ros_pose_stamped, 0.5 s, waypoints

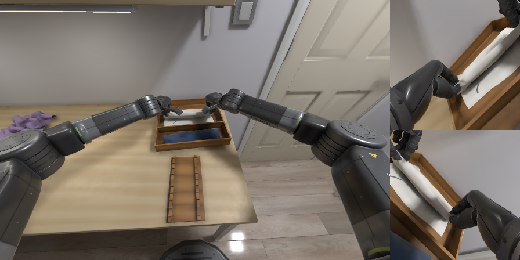R 723 -113 61, 32 3 -95, 89 35 31, 0, tips 14 34 125, 21 48 125, 4 48 126, -12 47 121, -28 49 109. L 718 104 56, 33 3 -94, -93 20 -31, 0, tips 14 -36 125, 21 -51 126, 4 -51 125, -12 -47 122, -28 -49 110. Base. Head -3 36. Camera 170 -5 496, 69 -4 -72, -5 -100 1
right_pose: {position: {x: 0.7232, y: -0.1131, z: 0.0614}, orientation: {x: 0.562, y: 0.811, z: 0.103, w: 0.125}}
right_gripper: {position: 0.0000}
right_thumb: {thumb_x: 0.0142, thumb_y: 0.0342, thumb_z: 0.1250}
right_index: {index_x: 0.0207, index_y: 0.0483, index_z: 0.1250}
right_middle: {middle_x: 0.0038, middle_y: 0.0485, middle_z: 0.1258}
right_ring: {ring_x: -0.0120, ring_y: 0.0473, ring_z: 0.1212}
right_little: {little_x: -0.0278, little_y: 0.0492, little_z: 0.1093}
left_pose: {position: {x: 0.7177, y: 0.1037, z: 0.0565}, orientation: {x: -0.626, y: 0.762, z: -0.094, w: 0.136}}
left_gripper: {position: 0.0000}
left_thumb: {thumb_x: 0.0145, thumb_y: -0.0364, thumb_z: 0.1246}
left_index: {index_x: 0.0206, index_y: -0.0514, index_z: 0.1259}
left_middle: {middle_x: 0.0041, middle_y: -0.0507, middle_z: 0.1253}
left_ring: {ring_x: -0.0124, ring_y: -0.0468, ring_z: 0.1218}
left_little: {little_x: -0.0277, little_y: -0.0489, little_z: 0.1095}
base: {forward: 0.0000, left: 0.0000, turn_left: 0.000}
head: {pan: -0.053, tilt: 0.629}

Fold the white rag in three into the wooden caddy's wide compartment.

right_pose: {position: {x: 0.7046, y: -0.1157, z: 0.0476}, orientation: {x: 0.563, y: 0.815, z: 0.086, w: 0.103}}
right_thumb: {thumb_x: 0.0163, thumb_y: 0.0481, thumb_z: 0.1207}
right_index: {index_x: 0.0199, index_y: 0.0408, index_z: 0.1221}
right_middle: {middle_x: 0.0041, middle_y: 0.0451, middle_z: 0.1240}
right_ring: {ring_x: -0.0120, ring_y: 0.0477, ring_z: 0.1212}
right_little: {little_x: -0.0278, little_y: 0.0494, little_z: 0.1093}
left_pose: {position: {x: 0.7017, y: 0.1019, z: 0.0456}, orientation: {x: -0.630, y: 0.766, z: -0.075, w: 0.109}}
left_thumb: {thumb_x: 0.0157, thumb_y: -0.0476, thumb_z: 0.1210}
left_index: {index_x: 0.0203, index_y: -0.0441, index_z: 0.1232}
left_middle: {middle_x: 0.0038, middle_y: -0.0475, middle_z: 0.1243}
left_ring: {ring_x: -0.0124, ring_y: -0.0475, ring_z: 0.1218}
left_little: {little_x: -0.0276, little_y: -0.0489, little_z: 0.1095}
base: {forward: -0.0001, left: -0.0001, turn_left: 0.000}
head: {pan: -0.053, tilt: 0.631}
